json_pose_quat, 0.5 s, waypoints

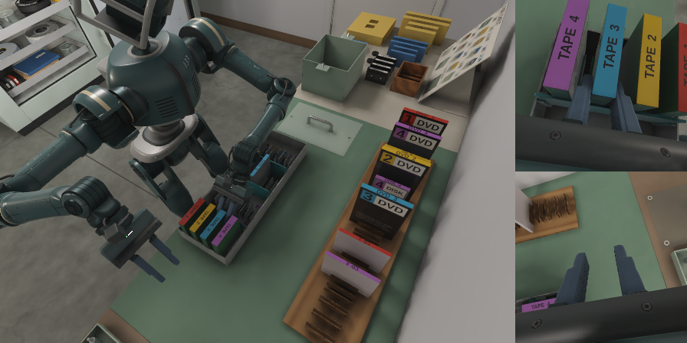R 482 -418 294, 71 0 -71, 0 -100 0, 31. L 408 -194 87, 3 -71 -70, -100 -3 -1, 21. Base. Camera 795 -466 892, -39 47 -79, 82 57 -7
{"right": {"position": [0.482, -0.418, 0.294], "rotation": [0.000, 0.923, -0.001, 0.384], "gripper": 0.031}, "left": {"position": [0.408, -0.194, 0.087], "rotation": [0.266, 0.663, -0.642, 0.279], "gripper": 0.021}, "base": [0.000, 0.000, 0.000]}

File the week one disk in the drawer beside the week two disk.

{"right": {"position": [0.482, -0.418, 0.293]}, "left": {"position": [0.408, -0.189, 0.090], "rotation": [0.266, 0.663, -0.642, 0.278], "gripper": 0.036}}
